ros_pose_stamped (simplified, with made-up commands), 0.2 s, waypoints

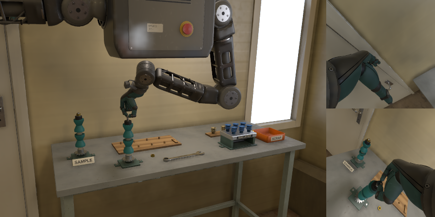R 202 42 206, 1 -1 -100, 97 25 1, 6, tips 17 31 107, 18 60 108, 6 44 67, -10 42 60. L 456 444 598, 0 0 -100, -100 0 0, 96, tips 15 12 123, 21 -106 124, 4 -106 125, -13 -107 122. Base. Camera -863 361 509, 89 -40 -23, -41 -91 1
right_pose: {position: {x: 0.2015, y: 0.0419, z: 0.2058}, orientation: {x: 0.612, y: 0.791, z: 0.000, w: 0.005}}
right_gripper: {position: 0.0060}
right_thumb: {thumb_x: 0.0171, thumb_y: 0.0311, thumb_z: 0.1065}
right_index: {index_x: 0.0184, index_y: 0.0601, index_z: 0.1078}
right_middle: {middle_x: 0.0065, middle_y: 0.0441, middle_z: 0.0675}
right_ring: {ring_x: -0.0099, ring_y: 0.0420, ring_z: 0.0598}
left_pose: {position: {x: 0.4562, y: 0.4439, z: 0.5983}, orientation: {x: -0.707, y: 0.707, z: 0.000, w: 0.000}}
left_gripper: {position: 0.0960}
left_thumb: {thumb_x: 0.0150, thumb_y: 0.0120, thumb_z: 0.1231}
left_index: {index_x: 0.0211, index_y: -0.1056, index_z: 0.1242}
left_middle: {middle_x: 0.0040, middle_y: -0.1062, middle_z: 0.1253}
left_ring: {ring_x: -0.0126, ring_y: -0.1069, ring_z: 0.1215}
base: {forward: 0.0000, left: 0.0000, turn_left: 0.000}

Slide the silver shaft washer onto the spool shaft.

right_pose: {position: {x: 0.2013, y: 0.0425, z: 0.1923}, orientation: {x: 0.612, y: 0.791, z: 0.000, w: 0.005}}
right_gripper: {position: 0.0021}
right_thumb: {thumb_x: 0.0174, thumb_y: 0.0325, thumb_z: 0.1050}
right_index: {index_x: 0.0193, index_y: 0.0558, index_z: 0.1064}
right_middle: {middle_x: 0.0065, middle_y: 0.0439, middle_z: 0.0667}
base: {forward: 0.0000, left: -0.0002, turn_left: 0.000}
